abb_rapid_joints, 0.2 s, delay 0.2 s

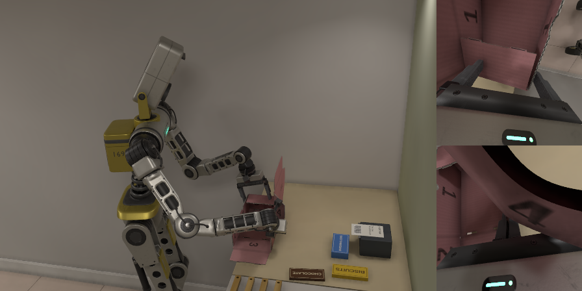R joints 31 27 -27 70 78 -72 -69, 519 -154 845, 16 69 -70, 97 -24 -3, 2. L joints 23 -2 -28 97 5 -103 -79, 461 52 876, 26 -7 -96, -91 31 -27, 106. Torso joints 474. Base. Camera 408 -1735 1897, -5 92 -39, 100 3 -6
T_ROB_R: MoveAbsJ [31.1,27.4,-27.3,69.8,78.4,-72.1,-69.4], vmax, fine, tool0;
T_ROB_R: g_MoveTo 2.2;
T_ROB_L: MoveAbsJ [22.6,-2.1,-28.0,96.9,5.4,-102.7,-78.9], vmax, fine, tool0;
T_ROB_L: g_MoveTo 105.8;
Set_torso [474.3];
Set_base [0.0,0.0,0.0];

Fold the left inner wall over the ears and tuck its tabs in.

T_ROB_R: MoveAbsJ [31.1,26.9,-27.8,69.1,78.1,-72.1,-69.8], vmax, fine, tool0;
T_ROB_R: g_MoveTo 0.0;
T_ROB_L: MoveAbsJ [28.1,1.2,-30.4,89.6,15.6,-106.7,-98.7], vmax, fine, tool0;
T_ROB_L: g_MoveTo 102.8;
